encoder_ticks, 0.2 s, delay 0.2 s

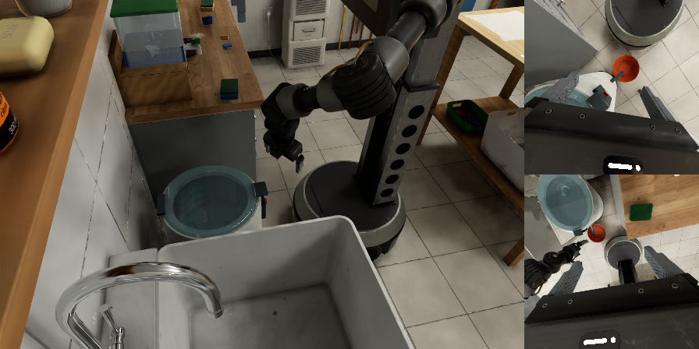R joints 137 -16 -135 79 -35 54 -166, 525 52 664, 0 0 -100, 0 -100 0, 110. L joints 73 44 -111 97 -50 2 -3, 433 264 269, -13 -30 -94, -62 77 -16, 110. Torso joints 818. Camera 665 1073 1050, -14 -69 -71, -98 20 -1
3605,1864,509,2951,1653,2658,164,110,2878,2552,786,3150,1480,2066,2015,110,818

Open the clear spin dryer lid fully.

3605,1864,509,2952,1653,2657,164,110,2991,2449,626,3124,1503,2022,1824,110,818
